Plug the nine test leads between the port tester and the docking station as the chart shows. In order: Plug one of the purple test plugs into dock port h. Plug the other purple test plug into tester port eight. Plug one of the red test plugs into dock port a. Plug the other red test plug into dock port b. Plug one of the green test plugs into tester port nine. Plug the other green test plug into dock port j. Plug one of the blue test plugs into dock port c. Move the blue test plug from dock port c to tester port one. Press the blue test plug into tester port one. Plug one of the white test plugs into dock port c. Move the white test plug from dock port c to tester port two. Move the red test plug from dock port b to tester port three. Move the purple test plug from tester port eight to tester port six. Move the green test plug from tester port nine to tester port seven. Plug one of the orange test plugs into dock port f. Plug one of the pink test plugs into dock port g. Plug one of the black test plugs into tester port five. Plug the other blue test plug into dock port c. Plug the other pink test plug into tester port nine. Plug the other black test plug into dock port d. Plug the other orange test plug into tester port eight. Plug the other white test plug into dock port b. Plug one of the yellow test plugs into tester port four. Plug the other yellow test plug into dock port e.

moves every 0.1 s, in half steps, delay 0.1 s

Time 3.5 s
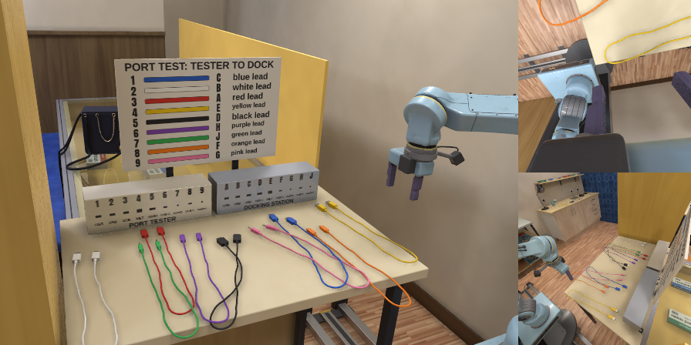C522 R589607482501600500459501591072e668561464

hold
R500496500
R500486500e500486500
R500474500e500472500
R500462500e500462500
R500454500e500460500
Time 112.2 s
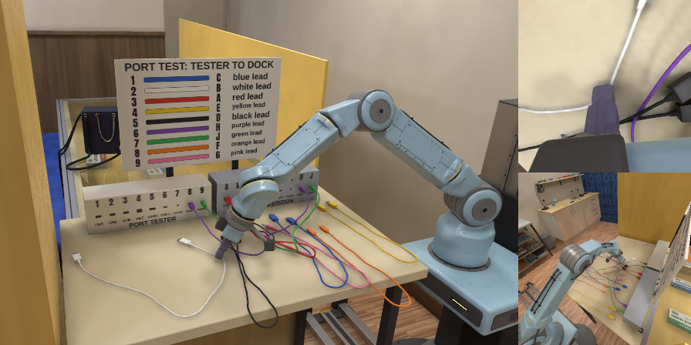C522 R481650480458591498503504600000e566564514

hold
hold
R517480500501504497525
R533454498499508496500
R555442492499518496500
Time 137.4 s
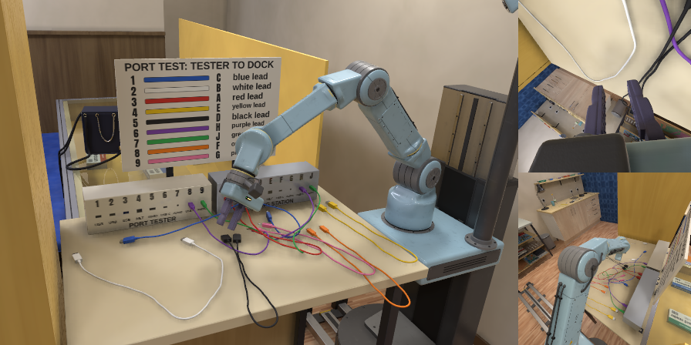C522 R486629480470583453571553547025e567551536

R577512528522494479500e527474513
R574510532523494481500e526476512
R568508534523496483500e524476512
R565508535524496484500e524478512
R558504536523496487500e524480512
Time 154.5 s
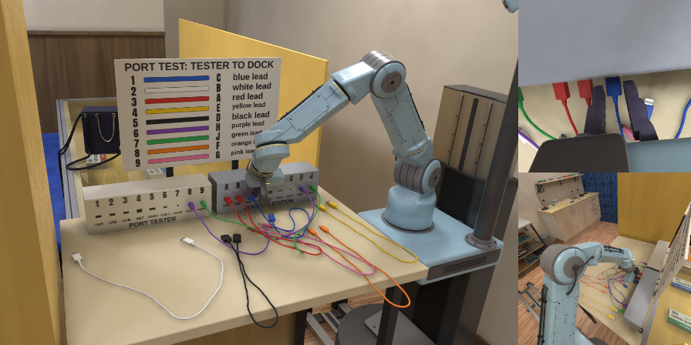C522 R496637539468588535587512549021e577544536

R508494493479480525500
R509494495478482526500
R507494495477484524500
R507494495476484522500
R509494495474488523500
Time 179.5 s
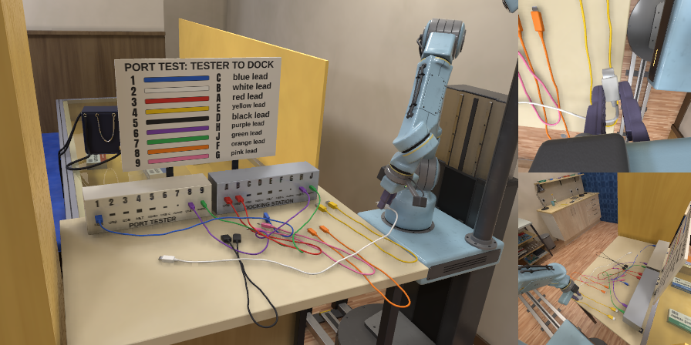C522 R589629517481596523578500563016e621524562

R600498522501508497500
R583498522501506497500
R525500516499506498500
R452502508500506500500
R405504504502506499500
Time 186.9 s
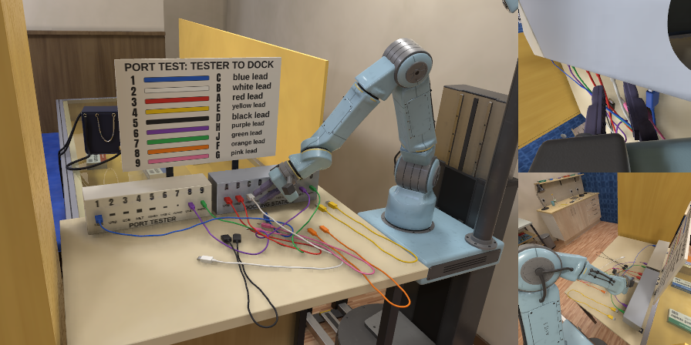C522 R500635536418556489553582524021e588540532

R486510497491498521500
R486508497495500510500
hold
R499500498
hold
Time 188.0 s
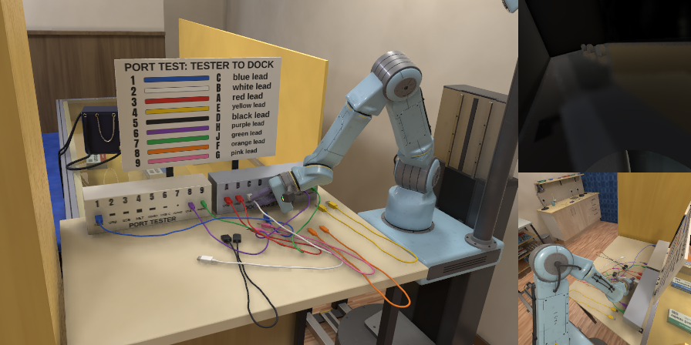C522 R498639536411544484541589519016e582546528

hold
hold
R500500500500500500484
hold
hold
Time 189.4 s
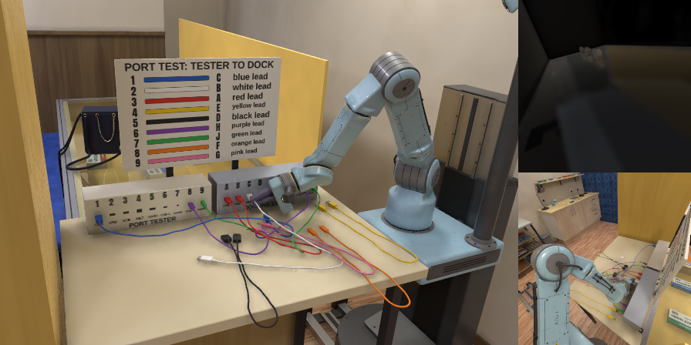C522 R498639536411544485541589518006e582546527

R508500482
R509496477
R508476476
R504454481
R493444481
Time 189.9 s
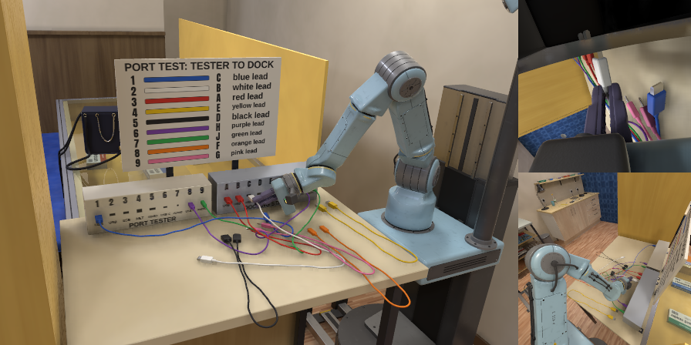C522 R500635531411544484541589519005e588542528

R474448476
R441468469e496506491
R412488461
R400500457
R398498457
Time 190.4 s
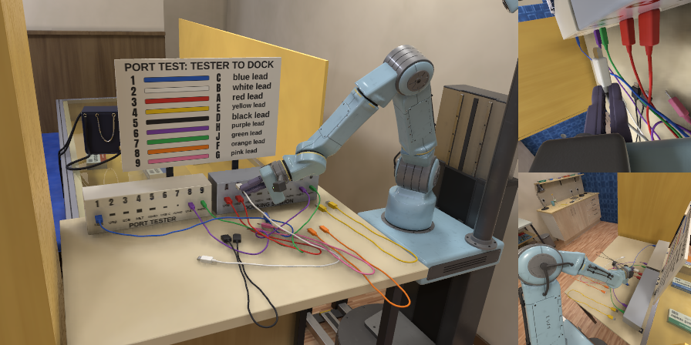C522 R485627522412544484541589519005e585545526

R400500457
R398500455e442550481
R396500456e439554485
R399500455e435556493
R400500457e434558500
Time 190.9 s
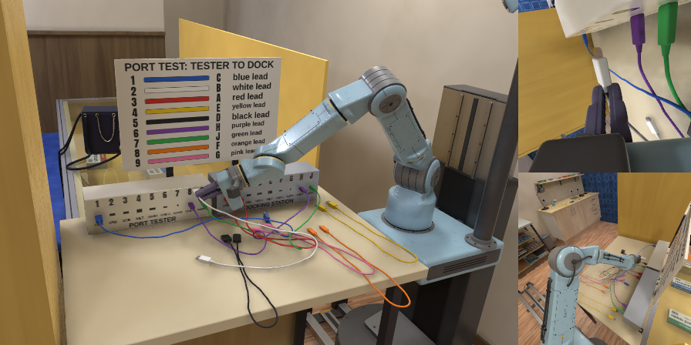C522 R458627510412544485541589519005e568559522

R398500455e430566503
R406500461501498502500e434568508
R413500462
R421504468
R432510472
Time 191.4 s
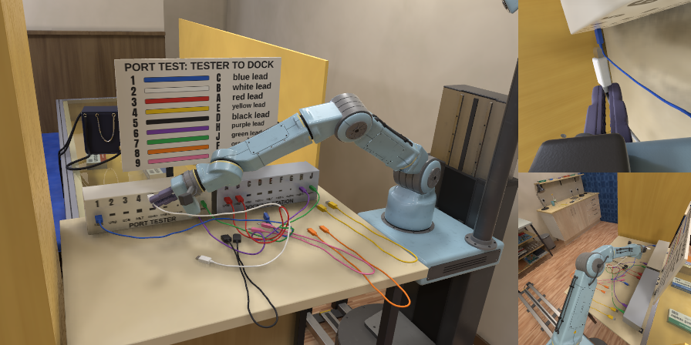C522 R432627499411544484541589519005e550578524

R437512475
R443524479
R450544487
R459554494
R472546504
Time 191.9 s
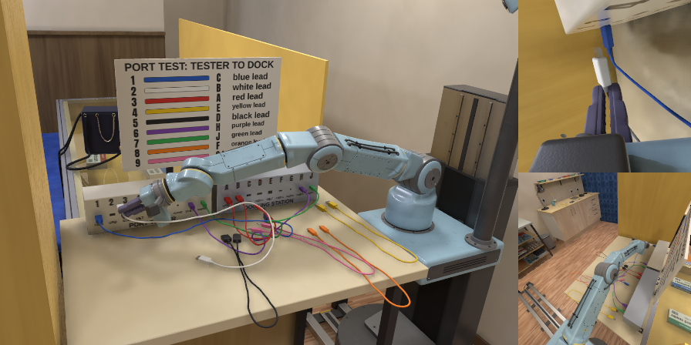C522 R416634493411544484541589519005e537603529

R486526509
hold
R498504501
hold
hold
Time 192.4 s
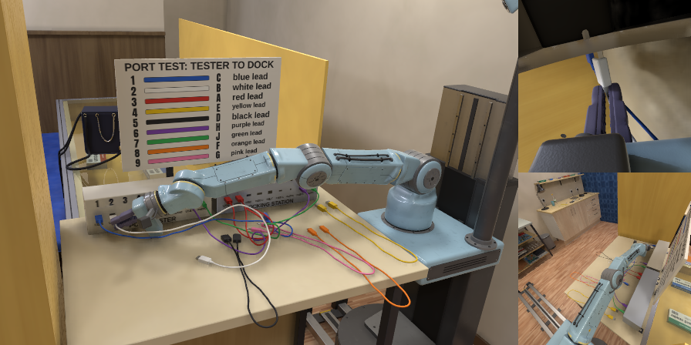C522 R413639494411543484540590519005e535608530

hold
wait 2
R499502503
R496504506
R497504508
R497502508
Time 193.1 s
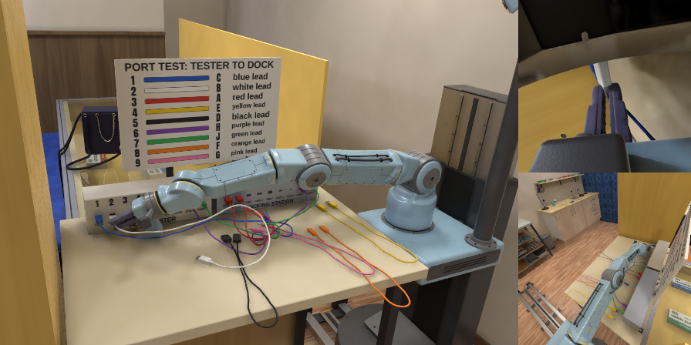C522 R413640495411543484540590519005e535609531

R497498508
R495500510
R496500512
R494500513
R494500513500500500500
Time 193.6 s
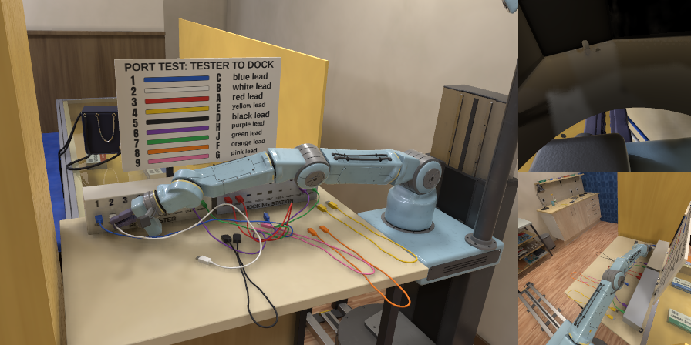C522 R412640497411543483540590519005e534608532

hold
hold
hold
hold
R495500515
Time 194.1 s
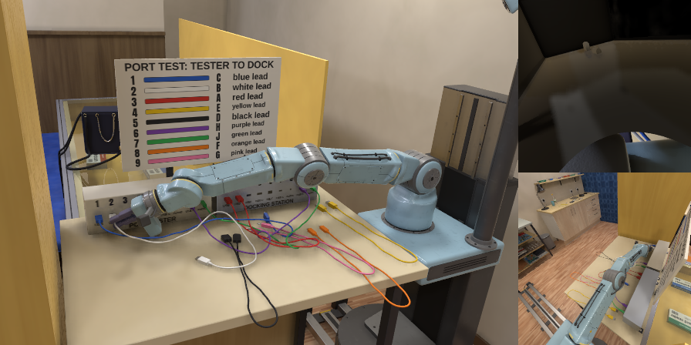C522 R412640497412543483540590518005e534608533

R493500520
R491500523
R491502521
hold
hold
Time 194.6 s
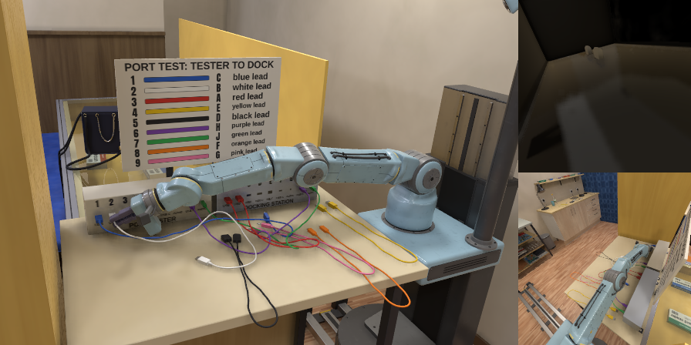C522 R412639498412543482540590518005e533608534

R497502510
R501502502
R500502500
hold
hold
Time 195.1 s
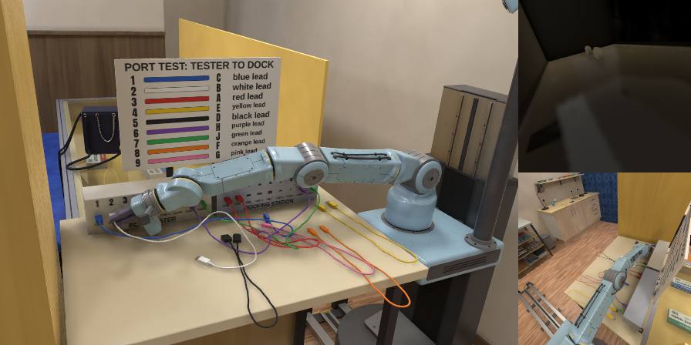C522 R412640498411543483540590518005e534608533

R499502503500500500514
R499502503500500500509
hold
hold
hold
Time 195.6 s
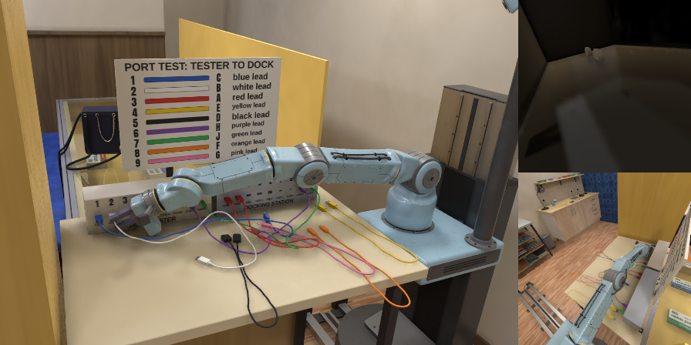C522 R412640498411543483540590519015e534608533

R500498500
R502494499
R513484501
R527476505
R543472507501500497500
R557480508
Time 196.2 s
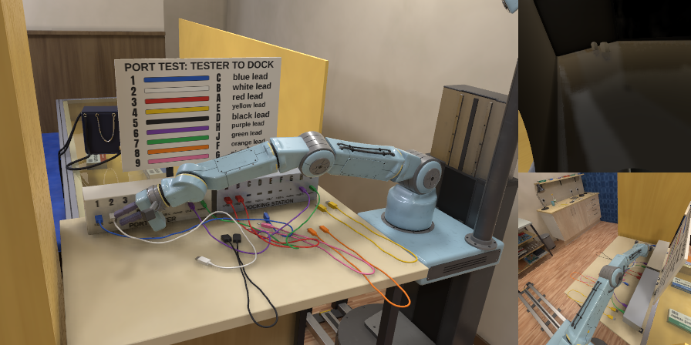C522 R417635499412544483541589519015e539594530

R564482510502502495500
R573482513502502493500
R587482514502500493500
R595482520503500492500
R597486523505502490500
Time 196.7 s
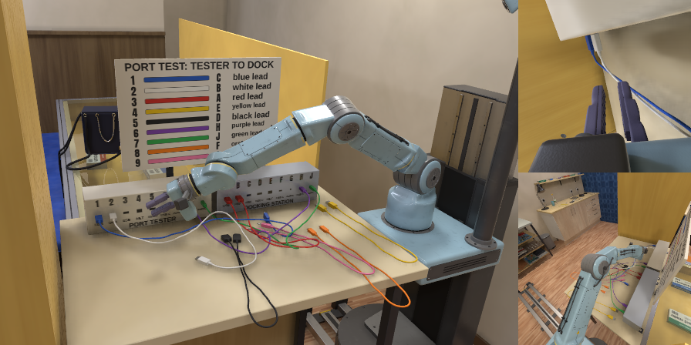C522 R439630503414549484545587521015e555570526

R599490531505502490500
R597494536505502490500
R592498544504502488500e560438511
R591502549504500488500
R590504551505500490500
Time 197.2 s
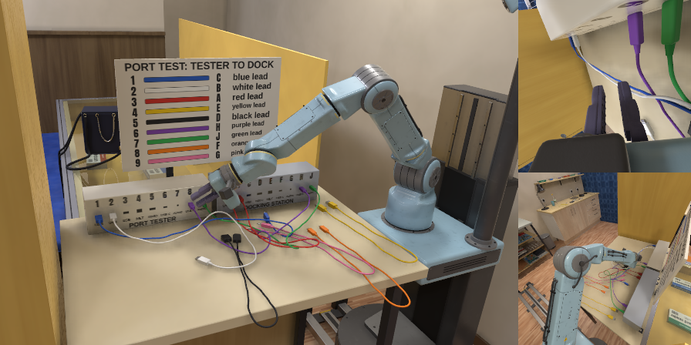C522 R465628514419557487554581524015e572551529

R591506553505502490500
R591504553505500490500
R589504554505500490500
R580506549503502492500
R570512544503502492500
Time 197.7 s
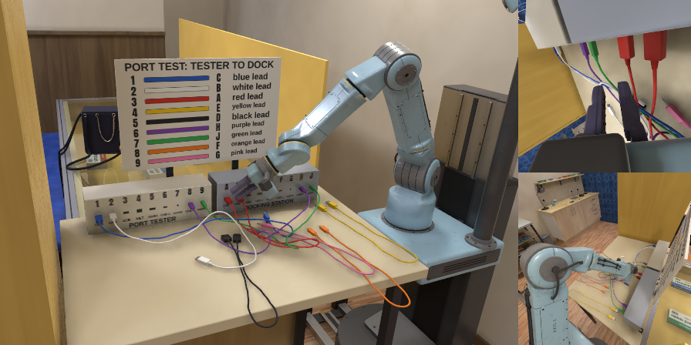C522 R490629528424564490560575526015e587539537

R540526532e510494505
R503540514501500497500e478516487
R478544500501500497500e461526483
R472534500e463524486
R478518500
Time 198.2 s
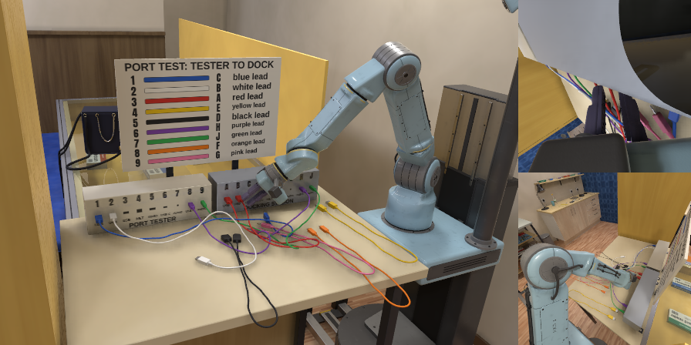C522 R492638532426567491563573527015e582542535

R489508498
hold
hold
R503500501502500499500
hold
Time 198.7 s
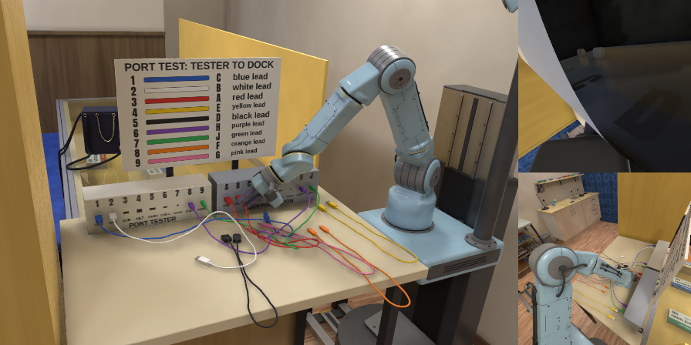C522 R490639532426567491563573527015e581543535

R504500500
R503500503
R503498501
hold
hold
R500502500500500500485
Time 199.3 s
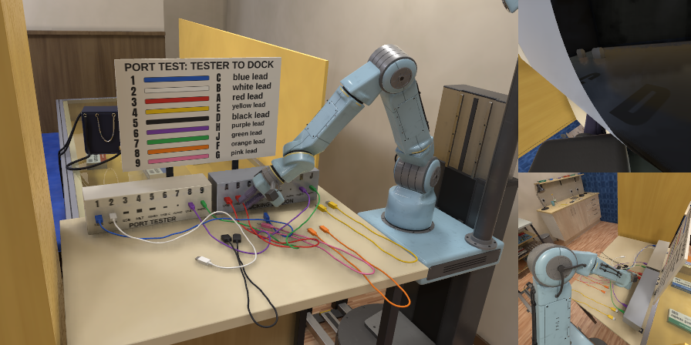C522 R491639532426567491563573528015e581542535

hold
hold
hold
hold
hold
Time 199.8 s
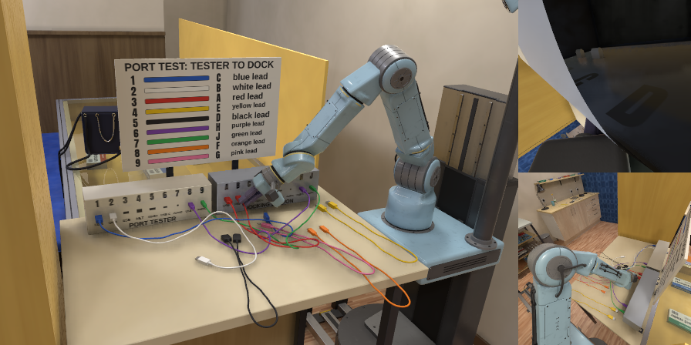C522 R491639532426567491563573528006e581542535

R501498497
R502498495
R505500490
R505500485
R508500482
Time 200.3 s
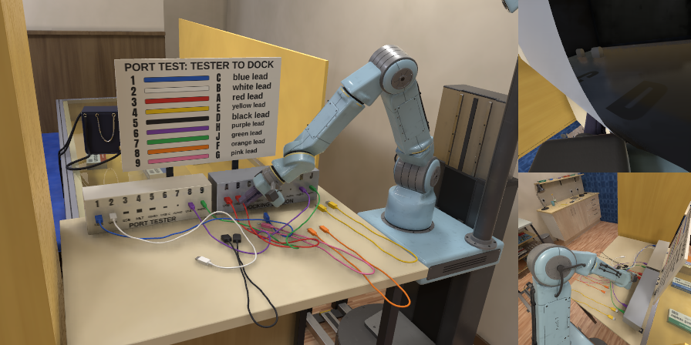C522 R491639532426567492563573527005e582543534

R509496479
R509480473
R499460475
R474462471
R445476467
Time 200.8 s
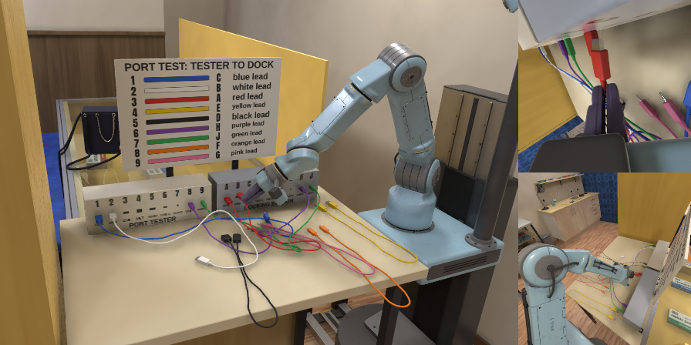C522 R491633525426567491563573528003e586541533

R419490462
R405496459
R399500459
R398498457
R400498457
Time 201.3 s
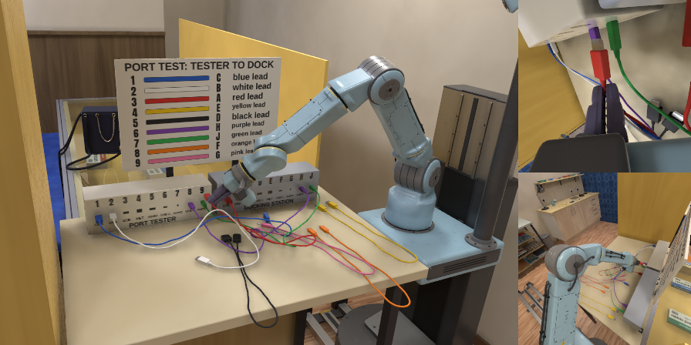C522 R466632514426567492563573528003e570552531

R398498455
R403500458
R406498461e430574503
R414500464e434578506
R427502470501500502500e443576502
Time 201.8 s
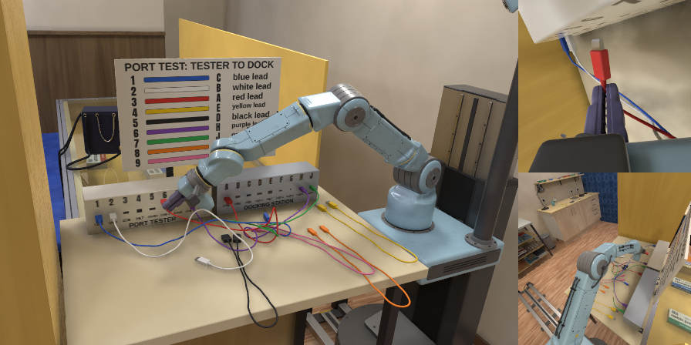C522 R440632502427567492563572527003e551571530

R434502472e447582501
R441512480e450586504
R449522485e455590506
R456524491e458592507
R468528499e469574509
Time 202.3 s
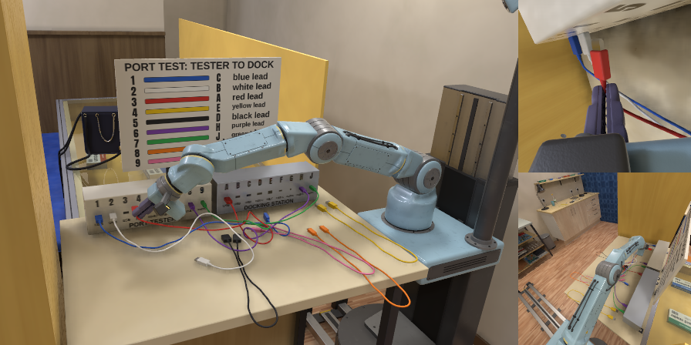C522 R425636497426567492563573528003e538595531

R479526508e480548510
R489512506e491524505
R496502501
hold
hold
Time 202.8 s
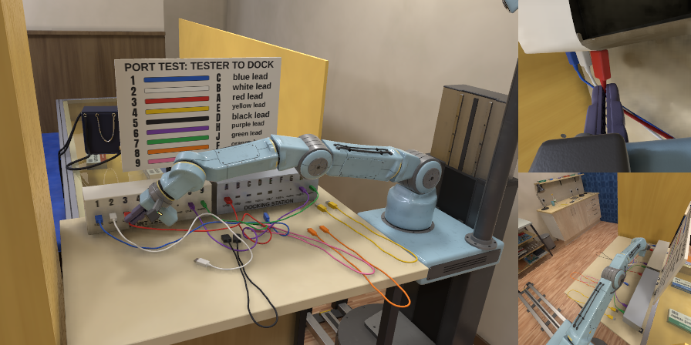C522 R422639498426567492563573528003e535602532

hold
hold
hold
hold
hold
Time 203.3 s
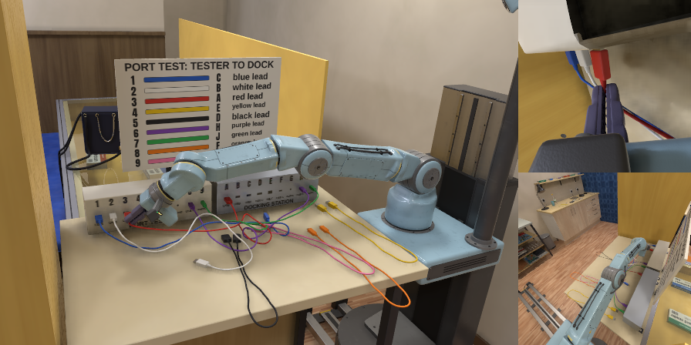C522 R422639498426567492563573528003e535602532

hold
R501498497
R511486485
R521470471502498499500
R532452466507488495500
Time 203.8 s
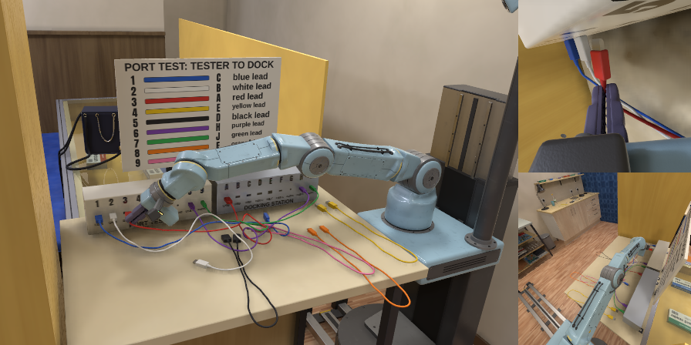C522 R424636495426567491563573528003e537599530

R539444472511478489500
R550454481514472486500
R557478487516468485500
R560494488516468485500
R560498490516468485500
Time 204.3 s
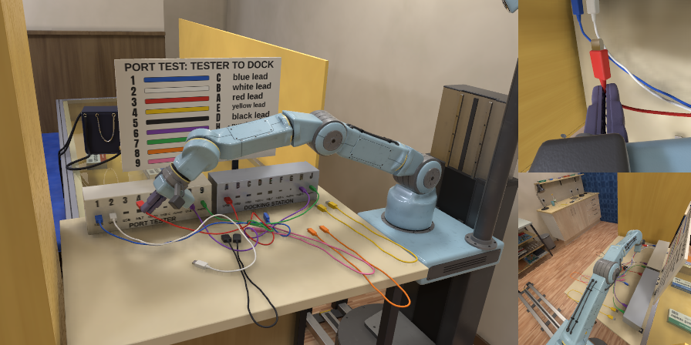C522 R438627489438576483559561553003e544581532

R558502491516468485500
R557502491516468485500
R558504491516468485500
R558504491514470486500
R561508492516470485500
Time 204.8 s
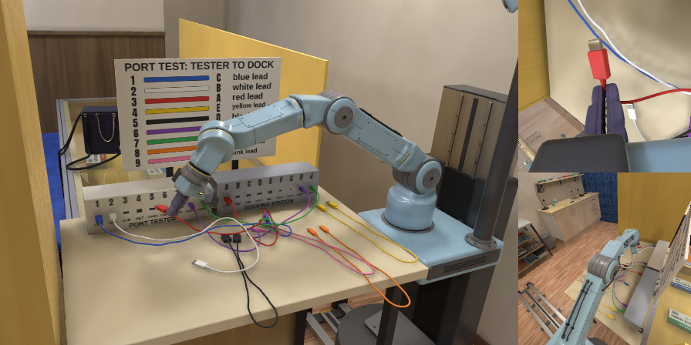C522 R454628487454586478546544577003e549570536

R559518493516470485500
R550546492516470485500
R536568495513474489500
R524584495508484493500
R515574499503494497500
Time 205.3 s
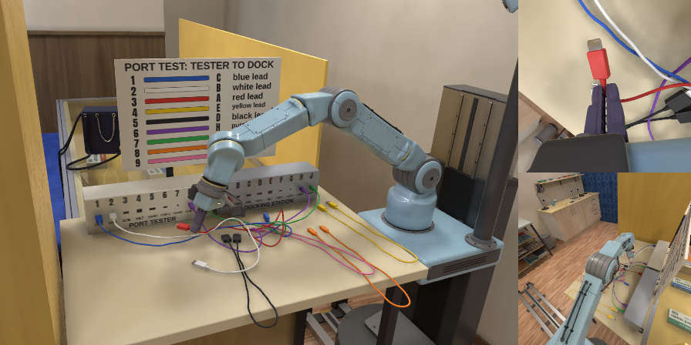C522 R466641485468593480529530591003e549569536

R510558498
R506542498
R502518499
hold
hold
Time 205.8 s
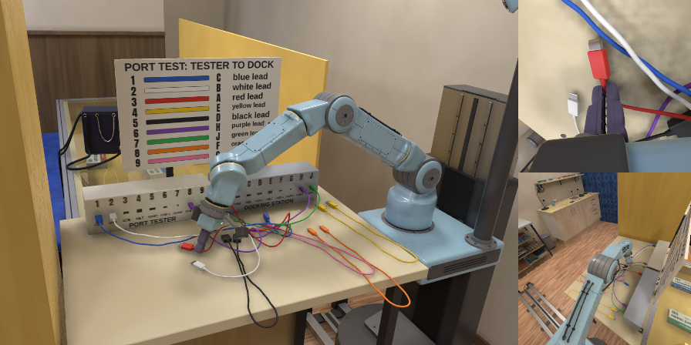C522 R468650485469593480529529591003e548572535

hold
R500504500500500500514
R500504500500500500505
hold
hold
hold
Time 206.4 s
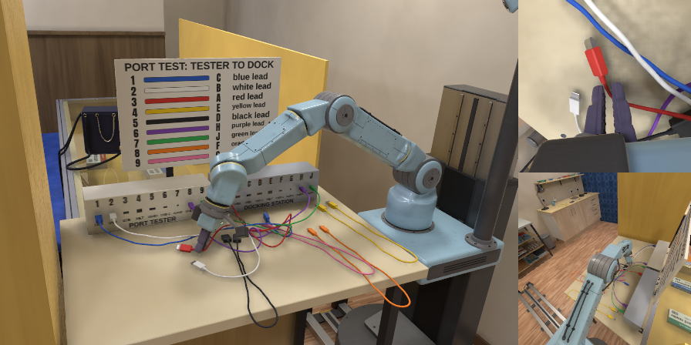C522 R468650484469593479529530591008e548571535

hold
R500490504502500499517
R500476504504496499500
R501468502510488498500
R502476499516480496500
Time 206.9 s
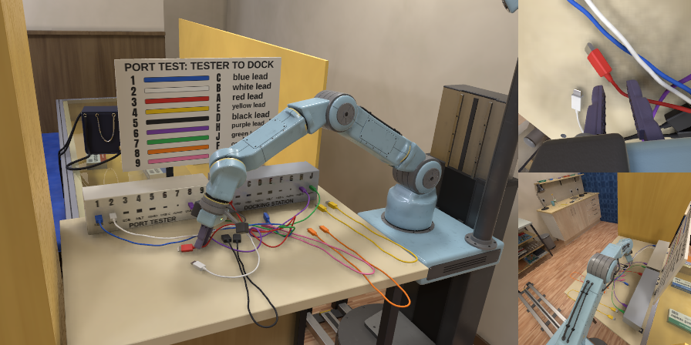C522 R468646485470594482525526593025e548571535

R501482497519476495500
R502484499519474495500
R502486499519474495500
R501484497519476495500
R501484497519476495500
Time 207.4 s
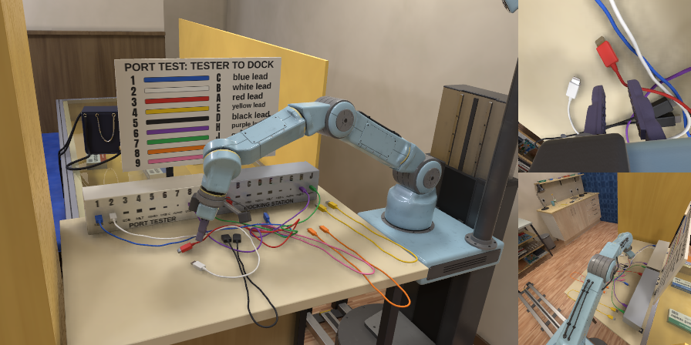C522 R468641485478597493503508600025e547576532

R502482499518476495500
R501488502512486498500
hold
hold
hold
